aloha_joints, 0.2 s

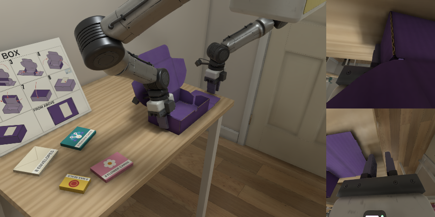R joints 17 47 -74 107 30 -69 65, 271 -234 822, 0 -3 -100, 0 -100 3, 24. L joints 49 32 -113 98 60 -59 79, 267 139 821, -27 -2 -96, 1 -100 2, 6. Torso joints 707. Base. Camera -238 873 1408, 50 -71 -51, -80 -60 5
[0.861, 0.554, -1.970, 1.716, 1.045, -1.023, 1.385, 0.07, 0.302, 0.817, -1.288, 1.861, 0.531, -1.212, 1.133, 0.26, 0.707, 0.000, 0.000, 0.000]

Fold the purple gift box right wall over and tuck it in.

[0.854, 0.540, -1.973, 1.679, 1.106, -1.018, 1.332, 0.07, 0.302, 0.819, -1.289, 1.865, 0.531, -1.214, 1.134, 0.26, 0.706, 0.000, 0.000, 0.000]
